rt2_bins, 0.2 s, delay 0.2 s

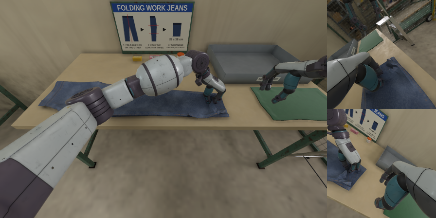R 625 -441 971, 1 0 -100, 100 -1 1, 56, tips 21 20 153, 30 96 155, 6 97 155. L 713 -252 830, 0 0 -100, 0 100 0, 0, tips 21 -56 150, 28 -74 156, 6 -69 153. Base. Head 0 49. Camera 235 0 1311, 66 0 -75, 0 -100 0

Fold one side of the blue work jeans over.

0 128 128 128 128 128 128 134 128 128 128 128 128 128 128 128 128 128 125 128 128 128 128 252 126 149 136 128 113 133 128 119 131 128 128 128 128 128
